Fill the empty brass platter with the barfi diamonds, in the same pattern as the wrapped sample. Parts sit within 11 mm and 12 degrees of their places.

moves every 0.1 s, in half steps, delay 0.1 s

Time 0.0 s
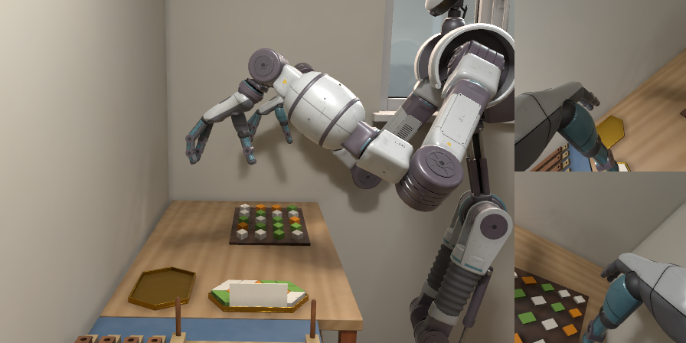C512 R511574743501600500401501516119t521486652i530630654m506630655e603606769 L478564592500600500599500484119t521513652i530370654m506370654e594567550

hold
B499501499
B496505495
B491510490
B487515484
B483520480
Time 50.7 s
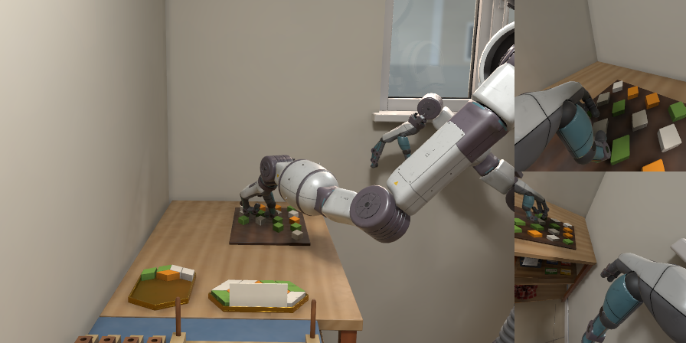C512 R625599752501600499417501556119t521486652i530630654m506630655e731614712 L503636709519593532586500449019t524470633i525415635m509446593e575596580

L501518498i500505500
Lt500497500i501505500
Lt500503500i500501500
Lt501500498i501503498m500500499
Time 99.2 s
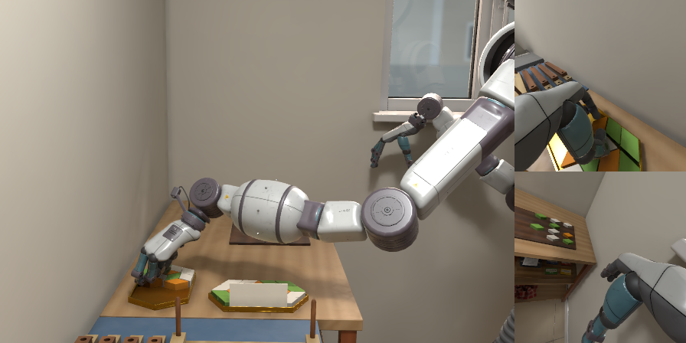C512 R624599752501600499417501556119t521486652i530630654m506630655e731614712 L434638573468593519549499587013t524465634i526421635m509444579e573589542

hold
hold
L498502499t500495498i501506497
Lt500498499i500502499
Lt500501500i500499500
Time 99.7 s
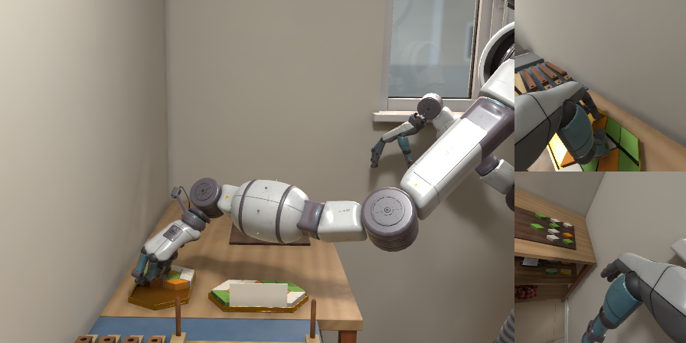C512 R625599752501600499417501556119t521486652i530630654m506630655e731614712 L434638573468593519549499587013t524466634i526421635m509444579e572589542

L500498500
L500486500t500502500i500499500
L502474504t500502500i500497500m500500501
L508468522500502500500t500504500i499494500m500501506
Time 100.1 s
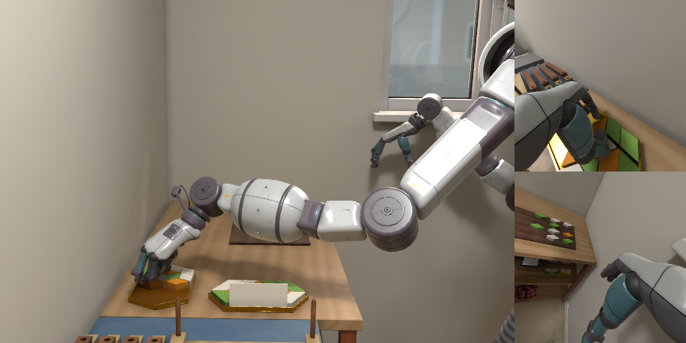C512 R624599752501600499417501556119t521486652i530630654m506630655e731614712 L434636573468593519549499587016t524467633i526419635m509444579e572589542

L518472545500504500500t500502500m500502509
L531484578500508500500m500502509e507512513
L541494603500512500500m500500507e510518523
L546500623500514500500m500500505e511522534
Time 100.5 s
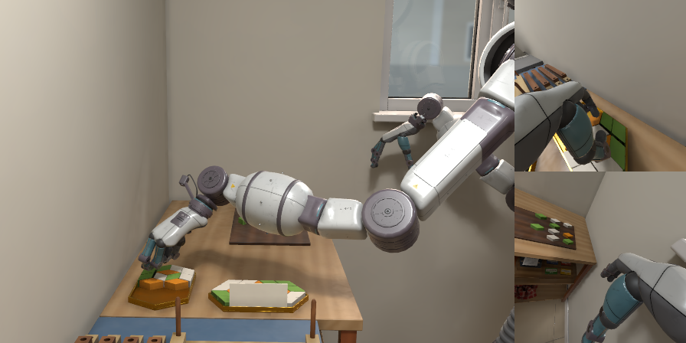C512 R625599752501600499417501556119t521486652i530630654m506630655e731614712 L440632587469593521554499584019t524469633i525414636m509446589e574591544

L550502631500516500500e512524543
L552500635500516500500e511522547
L554500635501516498500m500500501e510520551
L554500635503516500500e509518556
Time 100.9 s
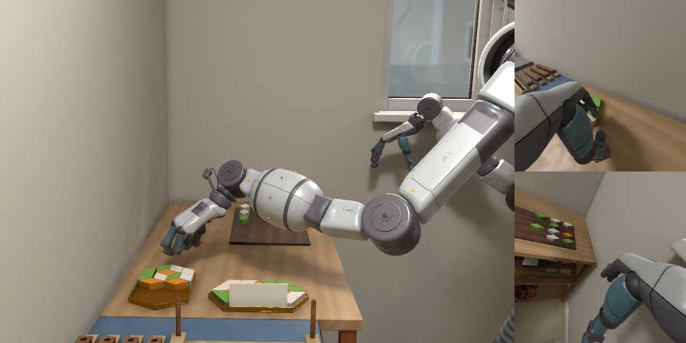C512 R624599752501600500417501556119t521486652i530630654m506630655e731614712 L451632615471593524563500578019t524469633i525414636m509446592e576596554

L553502633501516498500e510518559
L553502636500516500500e507516562
L553500636500516500500e506512566
L553498636502516501500e508510567
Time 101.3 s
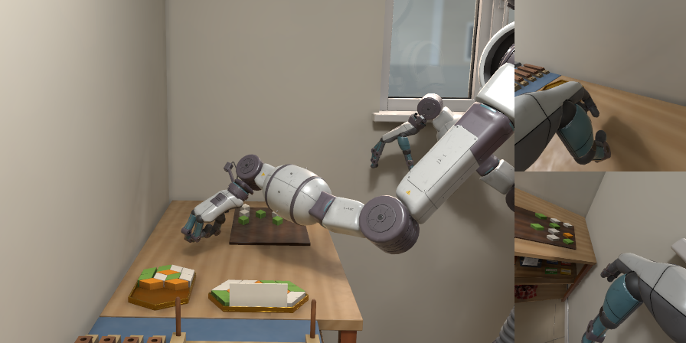C512 R624599752501600499417501556119t521486652i530630654m506630655e731614712 L462633642474593527571499571019t524469633i525414636m509446593e578599566

L553498633503516500500e508506570
L554504632501516498500e509506573
L552500635500516500500e506502576
L552500635500516500500e508498577
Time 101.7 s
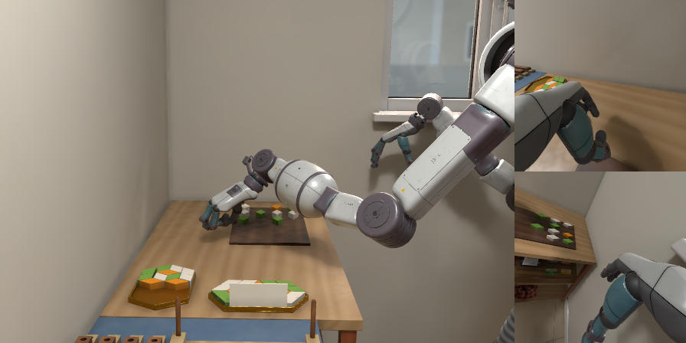C512 R625599752501600500417501556119t521486652i530630654m506630655e731614712 L473632670477593530578499562019t524469633i525414636m509446593e579600581

L553500636502516501500e509496579
L551498632503514500500e511492580
L552502625501514498500e512490578
L542508605500512500500e512490566
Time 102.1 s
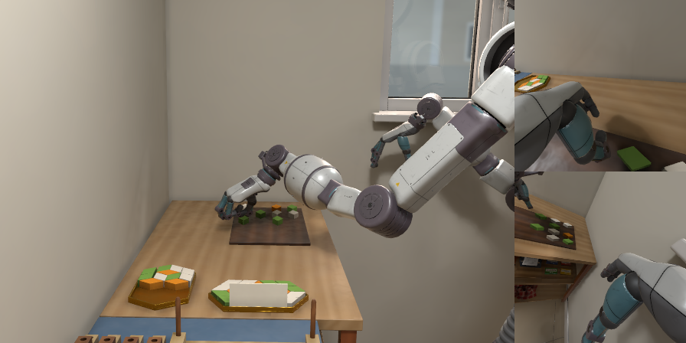C512 R625599752501600500417501556119t521486652i530630654m506630655e731614712 L484633697481593532584499554019t524469633i525414636m509446593e581598598

L531514583502510501500
L522518550502506501500
L511510524502504501500
L504502508
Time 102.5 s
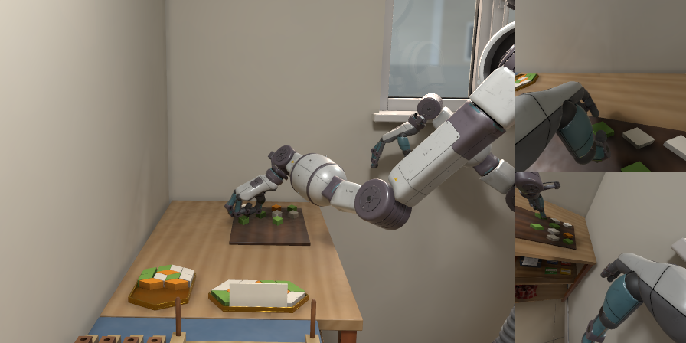C512 R624599752501600499417501556119t521486652i530630654m506630655e731614712 L489635709481592534587499550019t524469633i525414636m509446593e583597606

hold
hold
hold
hold
L499512502t500496500i501504500
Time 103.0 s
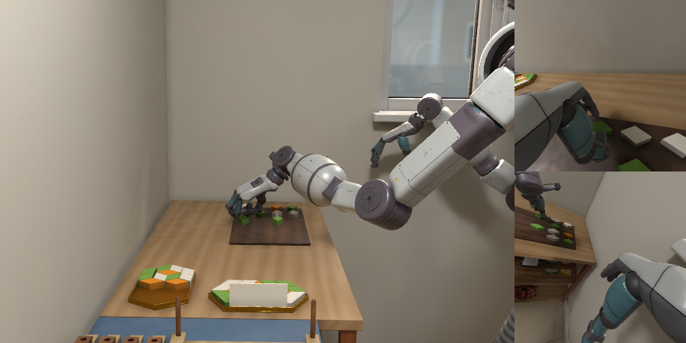C512 R624599752501600499417501556119t521486652i530630654m506630655e731614712 L489635709482592534587499549019t524469633i525414636m509446593e583597606

L499522502501502498500t500495500i501505500
L500520500i501505500
L498508499i501505500
Lt500503500i500501500
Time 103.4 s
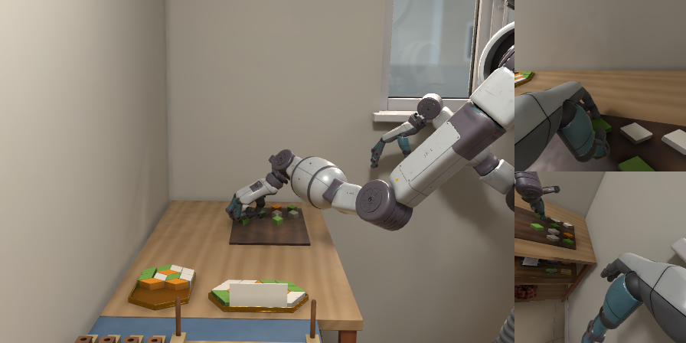C512 R624599752501600499417501556119t521486652i530630654m506630655e731614712 L489638710482592535588498548013t524466634i526419636m509446593e584598606

Lt500500498i500503498m500500499
Lt500496497i500505497m500501496
Lt500494498i500505498
L500496500i501506498m500500496
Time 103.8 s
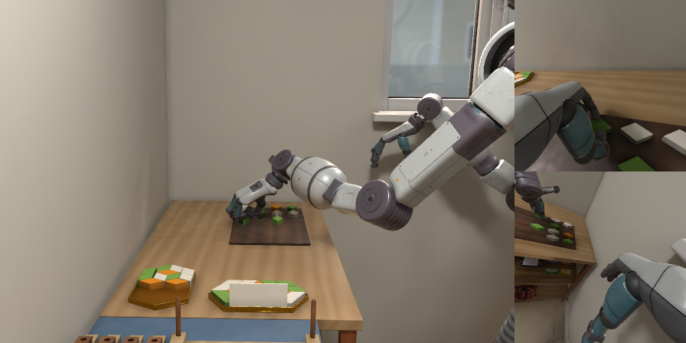C512 R625599752501600499417501556119t521486652i530630654m506630655e731614712 L489639710482592535587498548012t524466633i526420635m509447590e584598606

L500480500t500494498i501507498m500500496
L498464496t500497499i501505499m500500496
L495458478500502500500i500504499m500500496
L489466453500504500500m500500496e484504452
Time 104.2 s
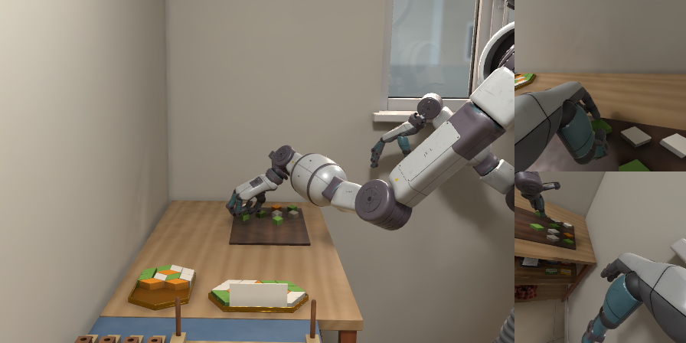C512 R624599752501600499417501556119t521486652i530630654m506630655e731614712 L488633708482592535588499548012t524466634i526421636m509446585e583597604

L482482417498508499500e483512418
L473494389498512499500t500496498i501505498m500499497e486516392
L469502368500514500500e491516373
L465500360500516500500t500495498i501506497m500499498e492508364
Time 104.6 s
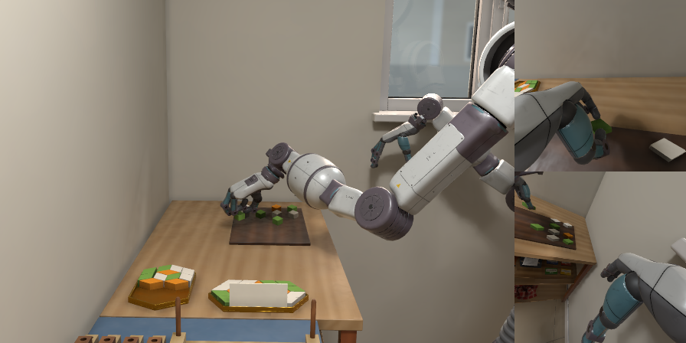C512 R624599752501600499417501556119t521486652i530630654m506630655e731615712 L484630688485592535591499542012t524466634i526421636m509445581e580600584

L466498356500516500500t500494498i501507497m500499498e495500361
L464500355501514498500t500493497i501508496e497492362
L466502356501514498500t501493497e500486365
L464500355500516500500t501492497i502509497e502476369
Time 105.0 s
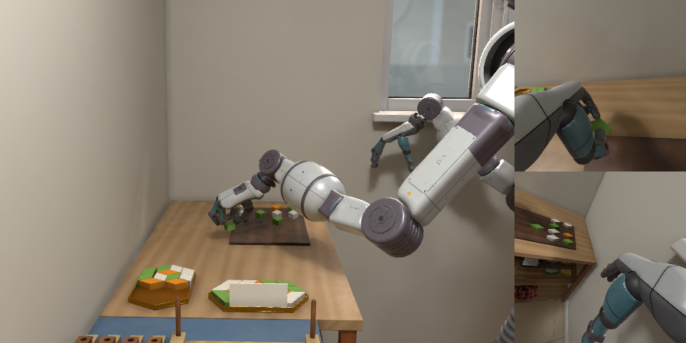C512 R625599752500600499417501556119t521486652i530630654m506630655e731615712 L477630659488592536595499532013t524466634i526421635m509444579e579599557

L464500355500516500500e505470371
L464498355500514500500e505462377
L466502356500514497500e507456381
L465500358500516500500e506450385
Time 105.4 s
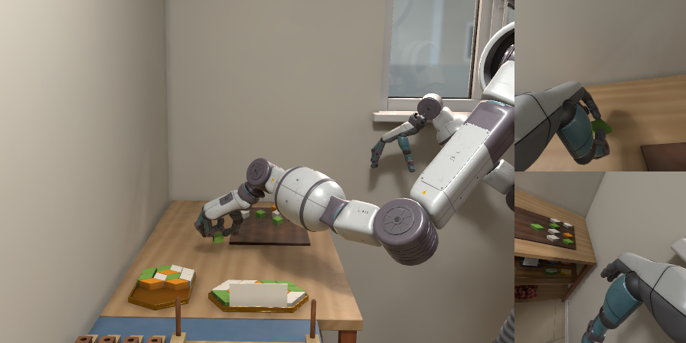C512 R625599752500600499417501556119t521486652i530630654m506630655e731614712 L470630629492593537598499522012t524466634i527422636m509444579e580592531

L466500356500516500500e508444389
L467502354500514500500e511440396
L463498356501514498500
L465500358501514498500
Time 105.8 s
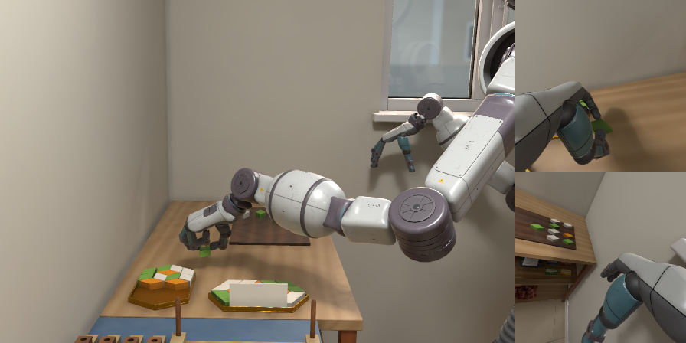C512 R625599752500600499417501556119t521486652i530630654m506630655e731614712 L462630597497593537600499510012t524466634i527422636m509444579e582580510

L466502359500514500500
L468502366500514500500
L472510384500512500500
L478522411500508500500
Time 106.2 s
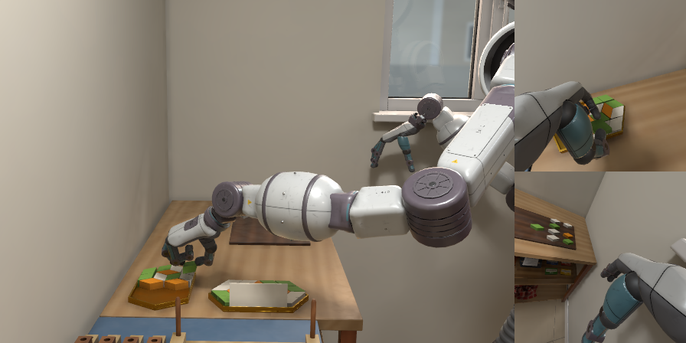C512 R625599752500600499417501556119t521486652i530630654m506630655e731614712 L456632571500593537600500501012t524466634i527422636m509444579e583568498

L487522446500504500500
L494514472
hold
Lt501494497i500506497
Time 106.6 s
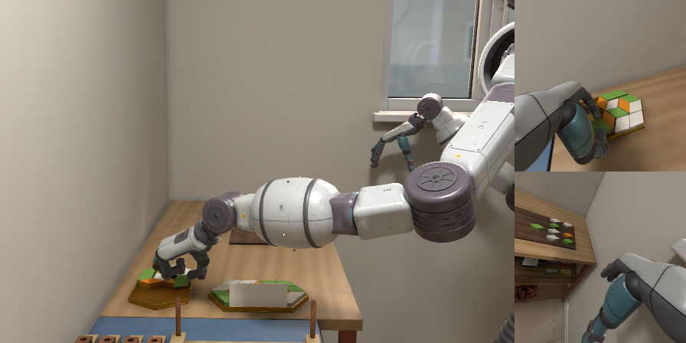C512 R624599752501600499417501556119t521486652i530630654m506630655e731614712 L454634566501593538600500499012t524466634i527422636m509444579e583567496

L500500500t501496498i500504498
Lm500500501
hold
hold
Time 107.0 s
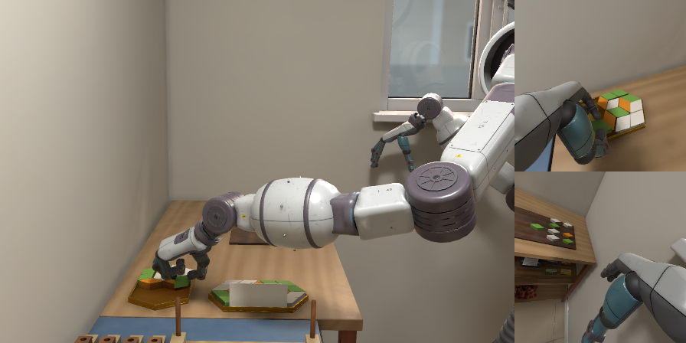C512 R624599752501600499417501556119t521486652i530630654m506630655e731614712 L454634566501593537600500500013t525466634i526421636m509444580e583567496

L499502502
L499508502500498500500
L499516502
L502522501
L502518504
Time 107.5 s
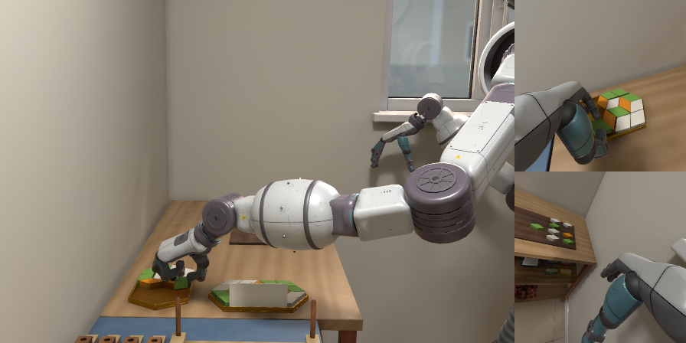C512 R625599752501600499417501556119t521486652i530630654m506630655e731614712 L454636566500593537600500501013t525466634i526421636m509444580e584568497

L504512508
hold
hold
hold
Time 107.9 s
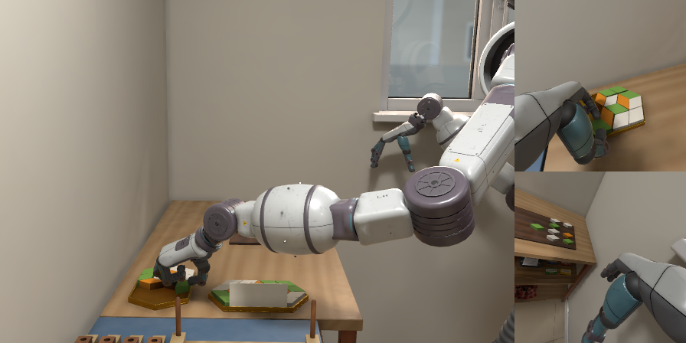C512 R624599752501600499417501556119t521486652i530630654m506630655e731614712 L455638567500593538600500501013t525466634i526421636m509444580e584569498

L500502500t500497499i501504498m500500501
Lt500499500i500501500
Lt500501500i500499500m500500499
L500496500m500500499
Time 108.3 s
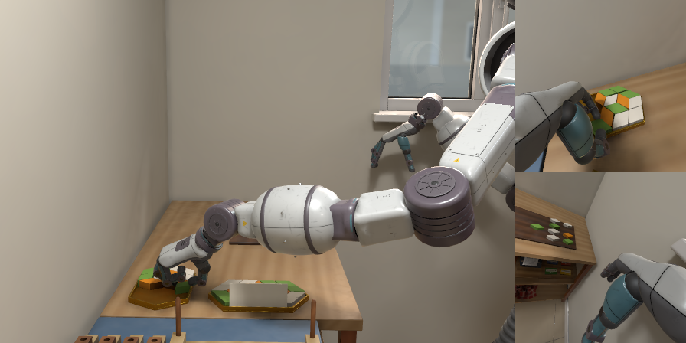C512 R624599752501600499417501556119t521486652i530630654m506630655e731614712 L455639567500593538600500501013t525466634i526421636m509444580e584569498

L500484500t500501500i500498500
L500474503t500503500i499495500m500501504
L505470522500502500500t500504499i499494499m500501508
L510474549500506500500m500502509
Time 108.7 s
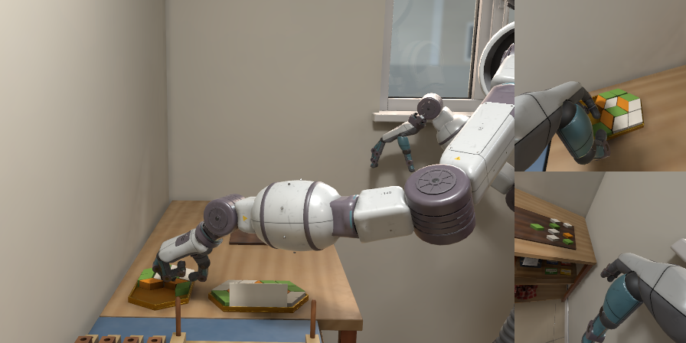C512 R624599752501600500417501556119t521486652i530630654m506630655e731614712 L455634568500593537600500500018t525469634i525416636m509446584e584568497

L517484585500508500500t499500500m500500507
L522494611500510500500m500500505e484522536
L527500633500512500500
L528498642500514500500m500500502
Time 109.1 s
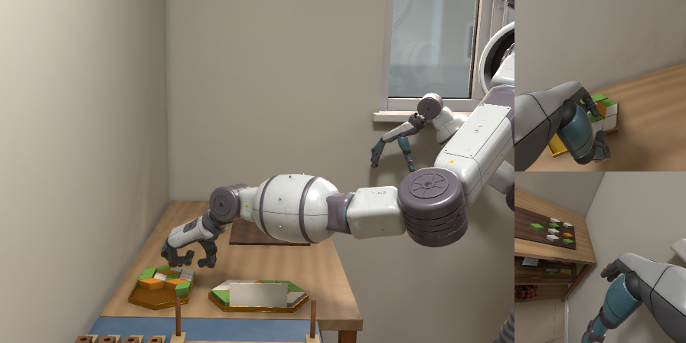C512 R624599752501600500417501556119t521486652i530630654m506630655e731614712 L460632593503593537600500492019t524469634i525414635m509446592e581572504

L530500646501514498500
L530500646500514500500
L530498646502514501500
L530500646502514501500
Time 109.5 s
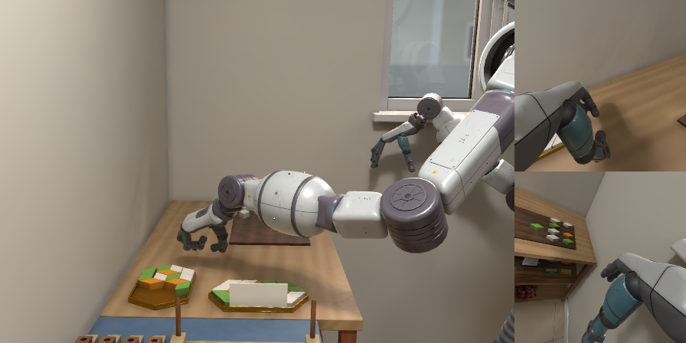C512 R624599752501600500417501556119t521486652i530630654m506630655e731614712 L466632619506593537599500483019t524469634i525414635m509446592e576581519

L530500646500514500500
L530500646500514500500
L530500646500514500500e475520593
L530500646500514500500
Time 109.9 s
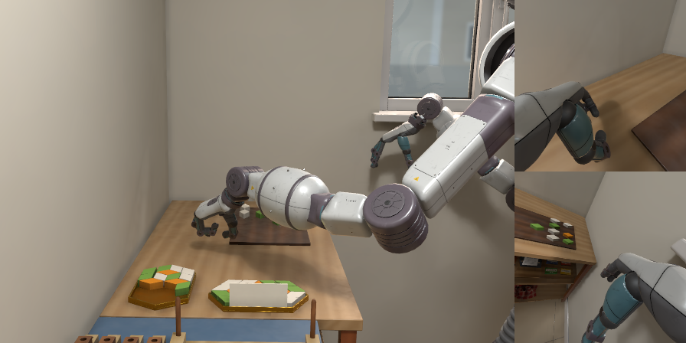C512 R624599752501600500417501556119t521486652i530630654m506630655e731614712 L472632649510593536597500474019t524469634i525414635m509446592e572587538

L530498646500514500500
L530498646502514501500
L530498646502514501500
L532500647502514501500
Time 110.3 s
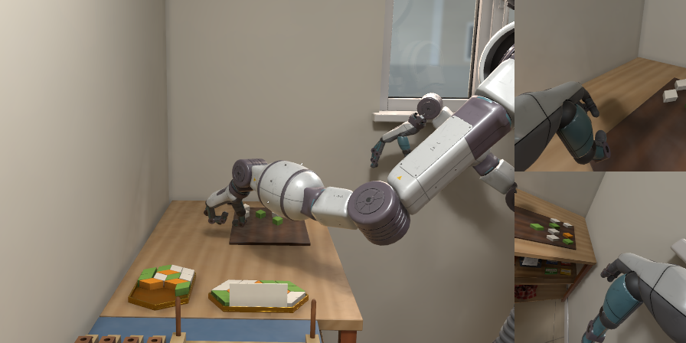C512 R624599752501600500417501556119t521486652i530630654m506630655e731614712 L479632679514593535593499464019t524469634i525414635m509446592e568589560

L530500646500514500500
L530500646500514500500
L530500643502512501500e492480616
L529500638502512501500e496476612
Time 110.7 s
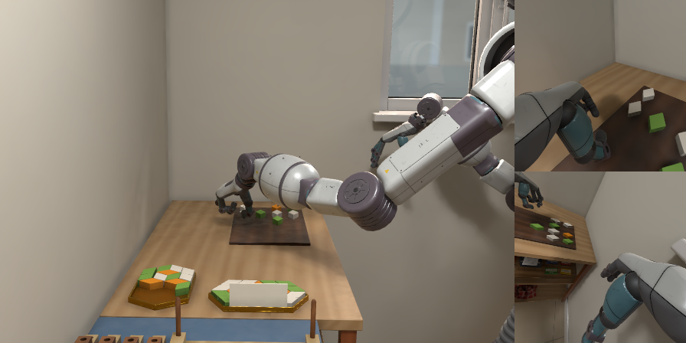C512 R624599752501600500417501556119t521486652i530630654m506630655e731614712 L485632709518592534589499455019t524469634i525414635m509446592e567587585

L524508615500510503500
L519516589499508502500
L510516551
L505508527502502501500
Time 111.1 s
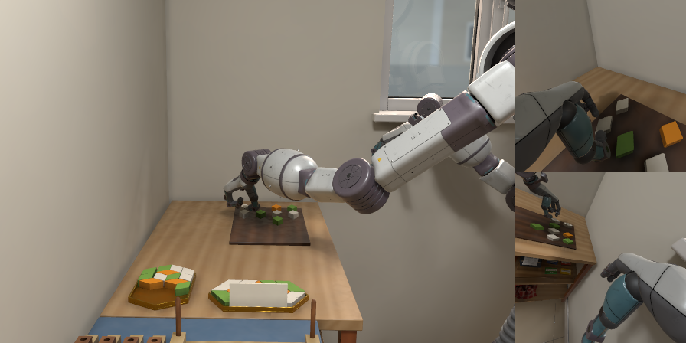C512 R625599752501600499417501556119t521486652i530630654m506630655e731614712 L489635728520593532586499449019t524469634i525414635m509446592e567583602

hold
hold
hold
L500502500
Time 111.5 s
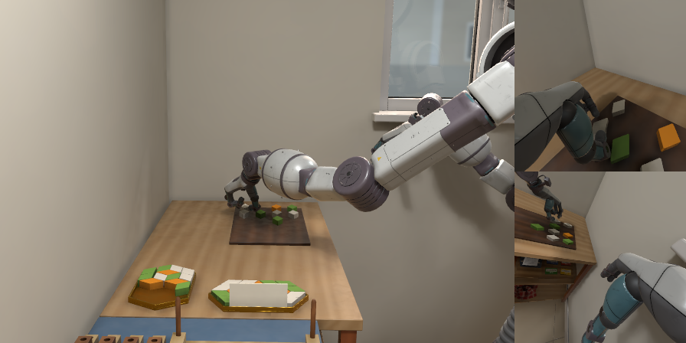C512 R624599752501600500417501556119t521486652i530630654m506630655e731614712 L489635729520592533586500449019t524469634i525414635m509446592e568583603

hold
hold
hold
L500512500t500498500i500502500
L499522502t500495500i500505500
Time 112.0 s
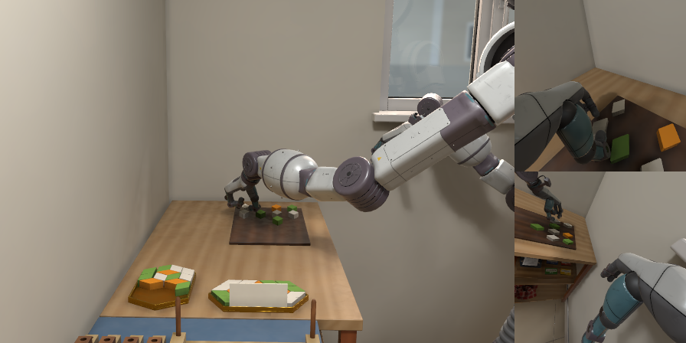C512 R624599752501600499417501556119t521486652i530630654m506630655e731614712 L489636729519592533586500449018t524469634i525415635m509446592e568583603

L500520503
Li500505500
Lt500500499i500499500
Li500502499
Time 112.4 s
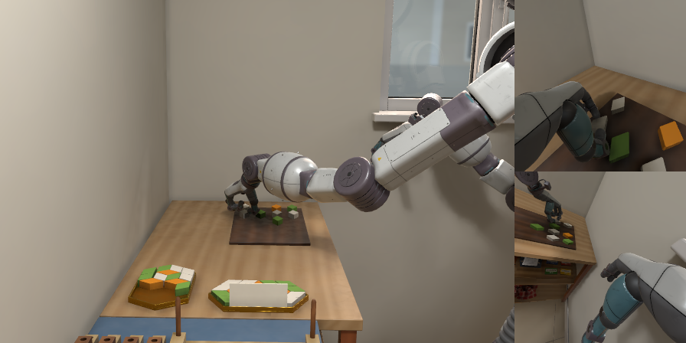C512 R624599752501600499417501556119t521486652i530630654m506630655e731614712 L489638729520592533586500449013t524465634i526419636m509446592e568583604

Lt501498498i501505498m500500497
Lt501494498i501509497m500501496
L500496500m500500496
L500480500t500492497m500500496
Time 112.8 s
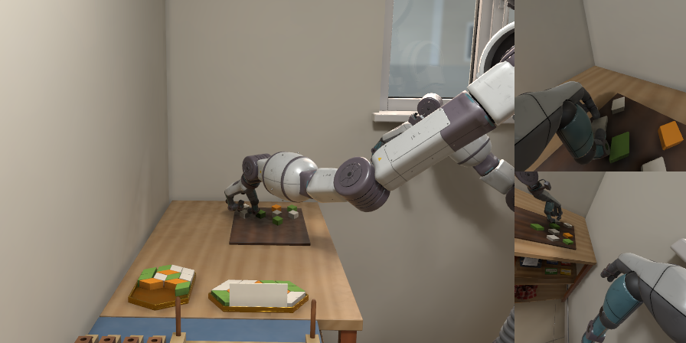C512 R624599752501600499417501556119t521486652i530630654m506630655e731614712 L489638729520592533586500449012t524466633i526420635m509446589e568583604

L498464496m500500496
L493458477500498500500m500500496
L488466450500496500500m500500496
L480482415500492500500
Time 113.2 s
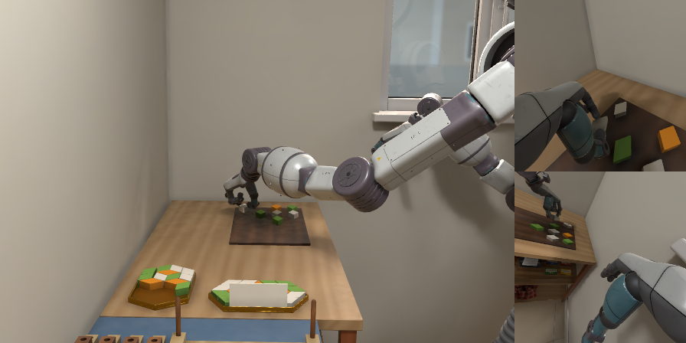C512 R625599752501600499417501556119t521486652i530630654m506630655e731614712 L488631725519593533587500450013t524466633i526420635m509446584e567584599

L471492385500490500500m500500496e491516401
L465500363500488497500e494514385
L463500356500488497500e497512381
L463502353501488498500m500498499e503510383
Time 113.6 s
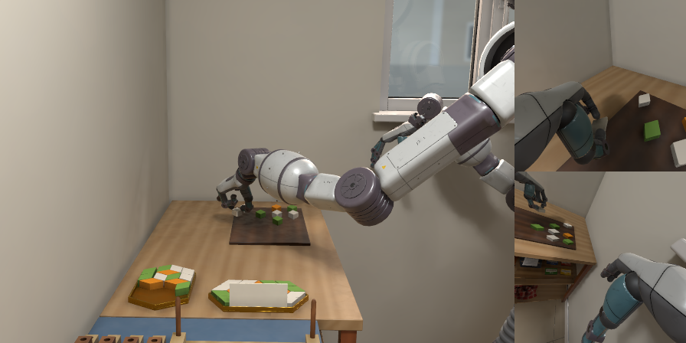C512 R624599752500600499417501556119t521486652i530630654m506630655e731614712 L481630699516593534591500458013t524466633i526420635m509446580e566587577

L461502352500488500500e506504385
L460498351500486500500e508494389
L462502351498486499500e510490393
L464502352500488497500e511488396
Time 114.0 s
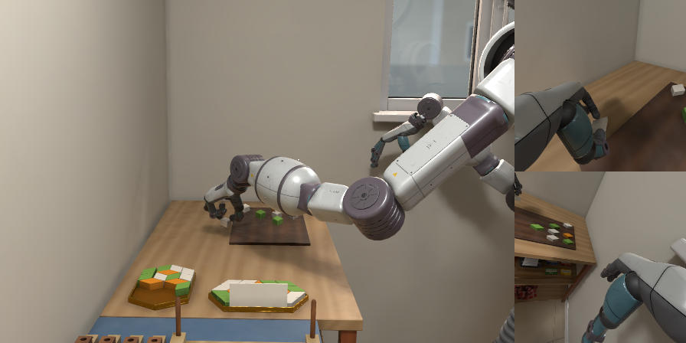C512 R625599752500600499417501556119t521486652i530630654m506630655e731614712 L473630669512593536594500467013t524466633i526420635m509444579e568587553

L463500353500488497500e512484400
L461502352498486499500e516480403
L461498352500486500500e515474407
L462502351500488500500
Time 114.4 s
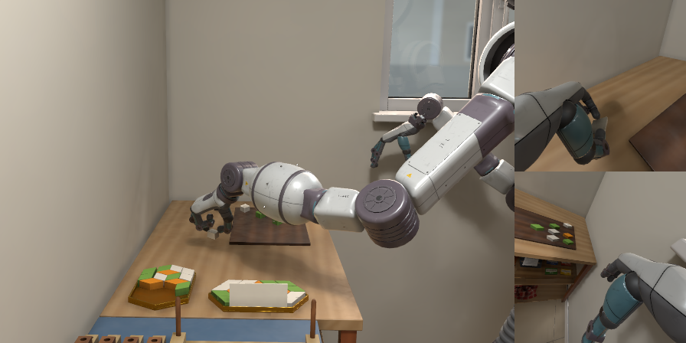C512 R624599752500600499417501556119t521486652i530630654m506630655e731614712 L464630635509593537597500477013t524466633i526420635m509444579e571583533

L463502353500488500500
L463500353498486499500
L461500352498486499500
L461502352498486499500
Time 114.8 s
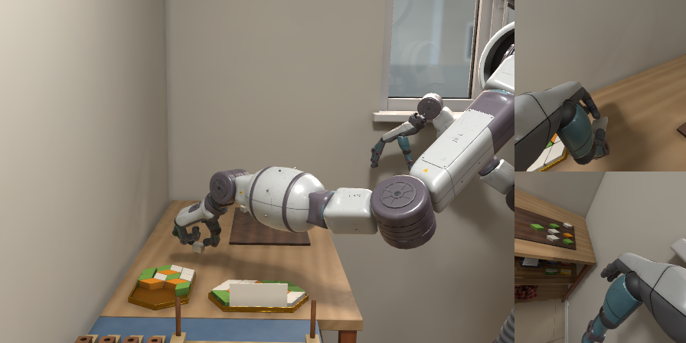C512 R624599752500600499417501556119t521486652i530630654m506630655e731614712 L457630605506593537599499486013t524466633i526420635m509444579e574577517

L463500353500486500500
L463500356500486500500
L464502362500488500500e511464450
L470512382500490500500
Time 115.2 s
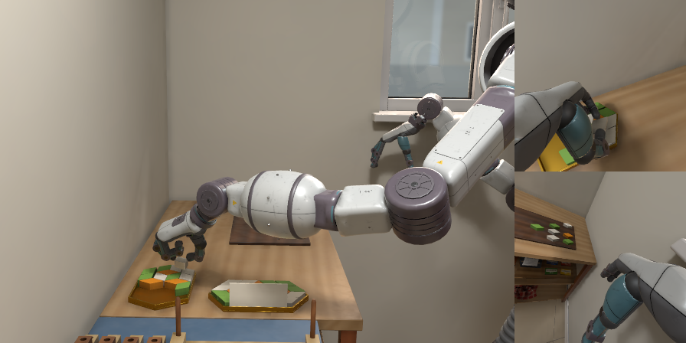C512 R625599752500600499417501556119t521486652i530630654m506630655e731614712 L450630579503593538600499494013t524466633i526420635m509444579e577570506

L478522409499492502500
L487522446497494500500
L492514471
L496504492500498500500
